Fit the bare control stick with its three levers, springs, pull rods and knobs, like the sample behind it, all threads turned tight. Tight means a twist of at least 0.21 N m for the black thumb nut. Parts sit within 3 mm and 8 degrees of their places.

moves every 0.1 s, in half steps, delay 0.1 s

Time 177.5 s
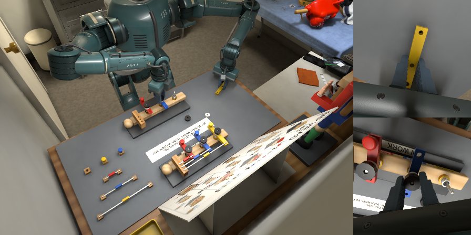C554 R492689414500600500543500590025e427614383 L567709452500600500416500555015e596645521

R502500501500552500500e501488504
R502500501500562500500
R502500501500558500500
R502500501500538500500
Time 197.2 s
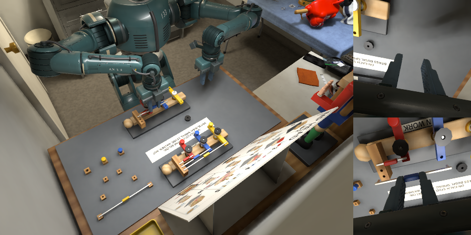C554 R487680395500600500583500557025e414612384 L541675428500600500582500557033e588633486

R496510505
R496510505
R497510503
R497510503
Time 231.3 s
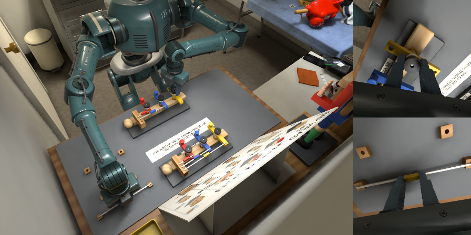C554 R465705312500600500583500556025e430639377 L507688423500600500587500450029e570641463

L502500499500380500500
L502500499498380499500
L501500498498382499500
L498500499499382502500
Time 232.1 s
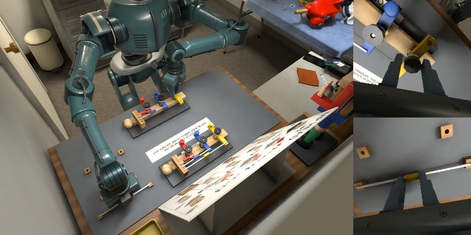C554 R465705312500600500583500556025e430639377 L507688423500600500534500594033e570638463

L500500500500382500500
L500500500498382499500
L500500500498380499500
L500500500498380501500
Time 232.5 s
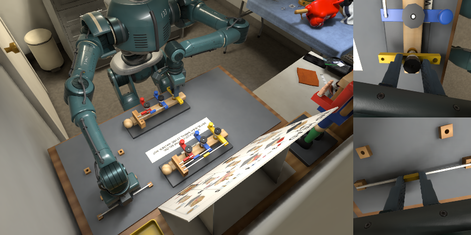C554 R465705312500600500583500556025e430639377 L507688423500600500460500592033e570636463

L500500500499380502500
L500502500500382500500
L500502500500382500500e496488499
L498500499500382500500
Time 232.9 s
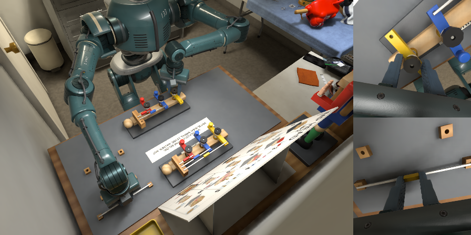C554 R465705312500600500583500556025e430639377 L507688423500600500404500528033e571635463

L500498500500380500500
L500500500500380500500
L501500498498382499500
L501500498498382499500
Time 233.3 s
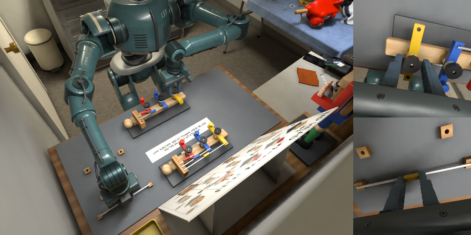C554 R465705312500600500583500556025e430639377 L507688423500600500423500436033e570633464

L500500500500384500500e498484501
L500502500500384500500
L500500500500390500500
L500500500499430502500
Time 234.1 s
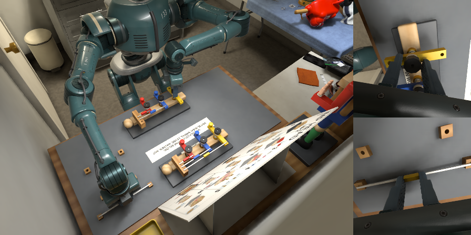C554 R465705312500600500583500556025e430639377 L507688423500600500520500402033e570629464

L500500500500550500500
L500500500500592500500
L500500500500614500500
L500500500502618501500
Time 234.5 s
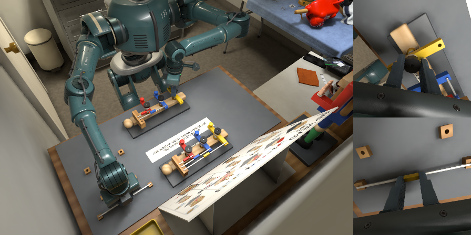C554 R465705312500600500583500556025e430639377 L507688423500600500475500403025e570630464

L500500500502618499500
L501500498501618498500
L499500498501618498500
L499500498501618498500
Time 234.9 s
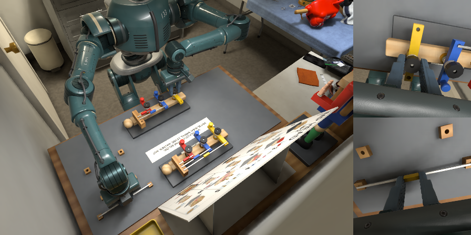C554 R465705312500600500583500556025e430639377 L507688423500600500410500456025e571633464

L499500498501620498500
L499500498500620500500
L499500498500618500500
L499500498501618498500
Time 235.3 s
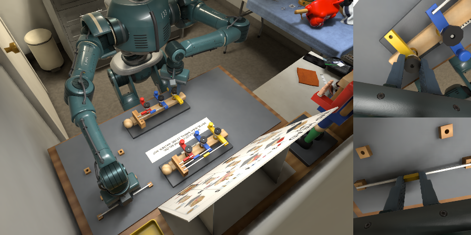C554 R465705312500600500583500556025e430639377 L507688423500600500405500531025e571635464

L499500498501620498500
L499500498500618500500
L499500498500618500500
L498500499500618500500
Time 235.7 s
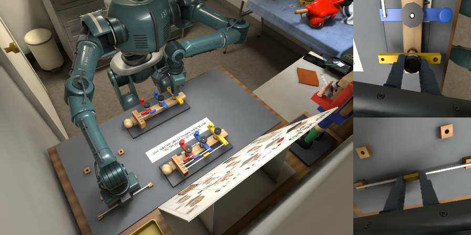C554 R465705312500600500583500556025e430639377 L507688423500600500472500596025e571637463

L498500499500620500500
L498500499502618501500
L498500499502618499500
L498500499501618498500
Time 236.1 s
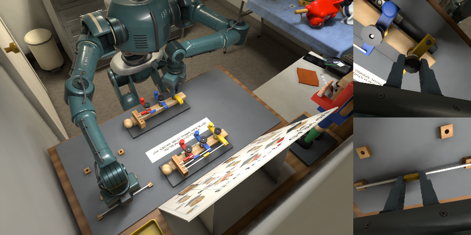C554 R465705312500600500583500556025e430639377 L507688423500600500555500583025e571638463

L498500499501620498500
L498500499501618498500
L498500499501618498500
L498500499501618498500
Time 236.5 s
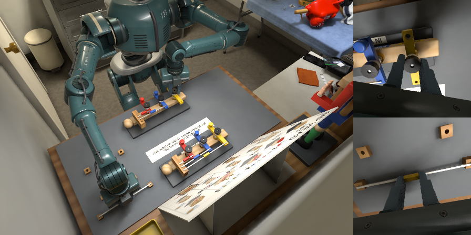C554 R465705312500600500583500556025e430639377 L507688423499600500598501522025e571640463

L498500499501618498500
L498500499501610498500
L500500500501572498500
hold
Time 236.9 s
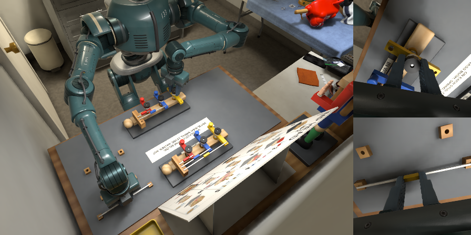C554 R465705312500600500583500556025e430639377 L507688423499600500577501436025e571641463

L500500500501504498500
hold
L500500500501492498510
L500500500500452500508
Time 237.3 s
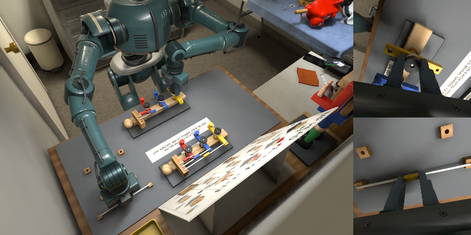C554 R465705312500600500583500556025e430639377 L507688423500600500574500433025e571641463

L501500498500408500500
L501500498500384500500
L500500500500380500500e498486499
L500500500498382499500
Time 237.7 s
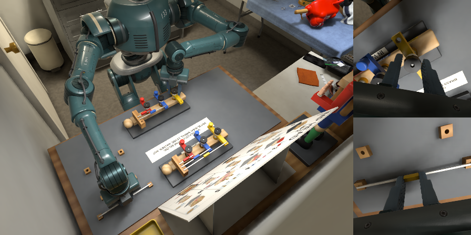C554 R465705312500600500583500556025e430639377 L507688423500600500600500493033e570640463

L500500500498382499500
L500500500500382500500
L500500500499380502500
L500500500499378502500
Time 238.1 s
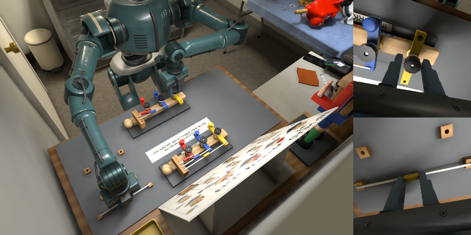C554 R465705312500600500583500556025e430639377 L507688423500600500570500571033e570638463

L500500500500378500500
L501500498500380500500
L500500500500382500500
L500500500500382500500
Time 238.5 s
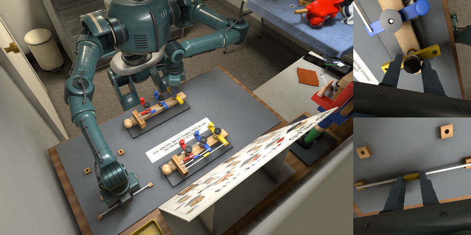C554 R465705312500600500583500556025e430639377 L507688423500600500499500600033e570637463

L500500500498380499500
L499500498498380499500
L501500498499382502500
L500500500499380502500
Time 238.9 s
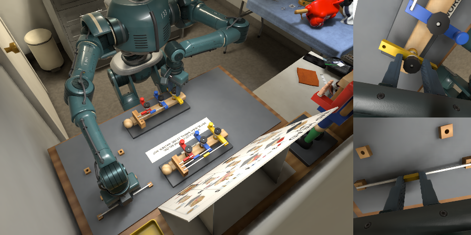C554 R465705312500600500583500556025e430639377 L507688423500600500423500564033e570636463

L500502500500382500500
L500502500500382500500
L500500500500380500500e499482502
L500500500500380500500
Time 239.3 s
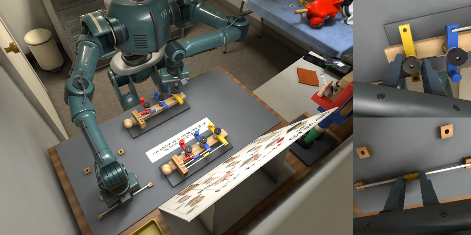C554 R465705312500600500583500556025e430639377 L507689423500600500404500471033e571635463

L500500500500380500500
L500500500500380500500
L500500500500388500500
L498500499500430500500
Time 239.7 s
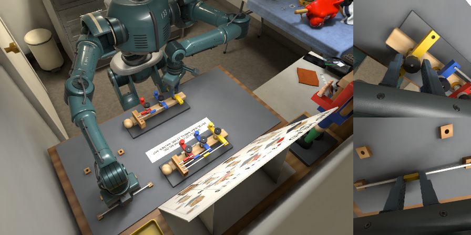C554 R465705312500600500583500556025e430639377 L507688423500600500461500408033e570631464

L500500500500474500500
hold
hold
L500500500500548500467
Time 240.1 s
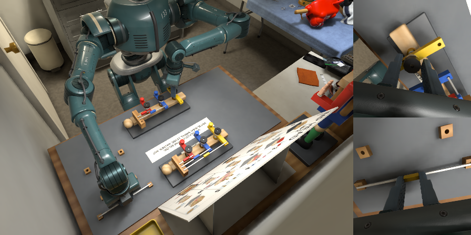C554 R465705312500600500583500556025e430639377 L507688423500600500481500402033e570631464

L500500500500594500500
L500500500501614498500
L500500500501616498500
L498500499500618500500
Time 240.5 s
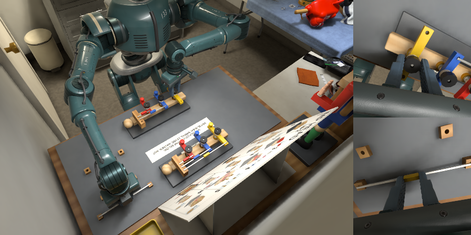C554 R465705312500600500583500556025e430639377 L507688423500600500426500433027e570632464

L499500498502616501500
L499500498502616501500
L499500498500616500500
L499500498500616500500
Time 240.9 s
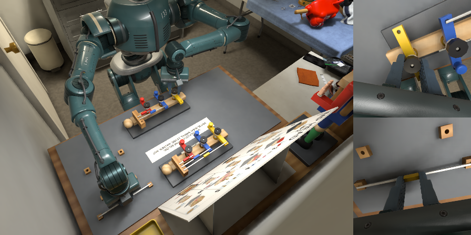C554 R465705312500600500583500556025e430639377 L507688423500600500401500512027e571634464

L499500498500618500500
L499500498500616500500
L499500498500616500500
L499500498500618500500
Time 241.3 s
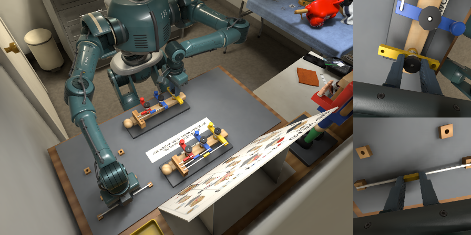C554 R465705312500600500583500556025e430639377 L507689423500600500444500583027e571636463

L499500498500618500500
L498500499500616500500
L498500499500608500500
L498500499500568500500
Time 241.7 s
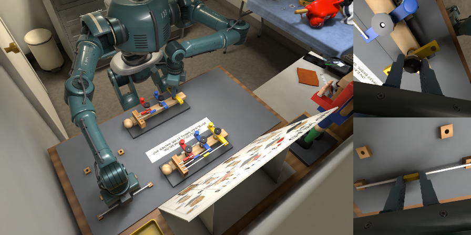C554 R465705312500600500583500556025e430639377 L507689423500600500516500599027e571638463

L498500499500526500500
hold
hold
L498500499501524498500
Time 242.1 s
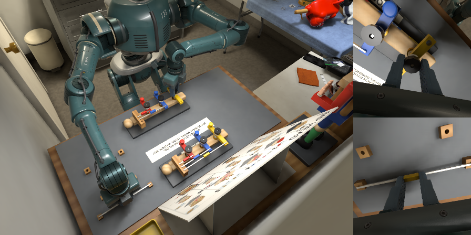C554 R465705312500600500583500556025e430639377 L507689423500600500545500589027e571639463

L498500499501550498500
L498500499500562500500
L498500499502562501500
L498500499502562501500
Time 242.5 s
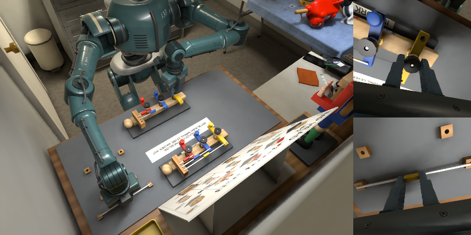C554 R465705312500600500583500556025e430639377 L507689423500600500573500568027e571639463

L498500499500558500500
L498500499500538500500
hold
hold
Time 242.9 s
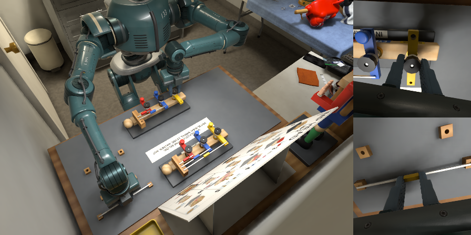C554 R465705312500600500583500556025e430639377 L507689423500600500591500541027e571639463

hold
L499500498500520500500
L499500498500540500500
L499500498500548500500
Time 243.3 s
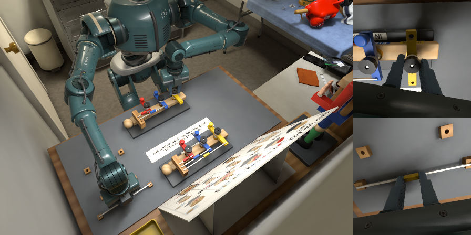C554 R465705312500600500583500556025e430639377 L507689423500600500595500531026e571639463

L499500498500548500500
L498500499500550500500
L498500499500548500500
L498500499500530500500
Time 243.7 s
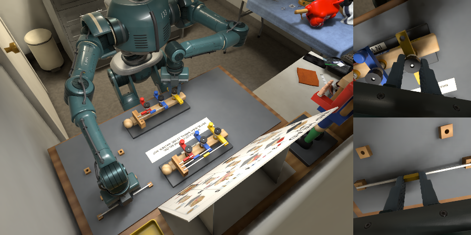C554 R465705312500600500583500556025e430639377 L507689423500600500600500497025e571640463

L498500499500512500500
hold
hold
L498500499500502500514
hold
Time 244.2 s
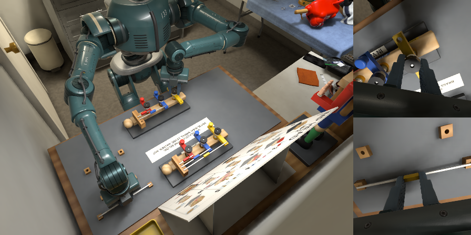C554 R465705312500600500583500556025e430639377 L507689423500600500599500488025e571640463

hold
hold
R500490500 L502488499
R500470500 L502468499
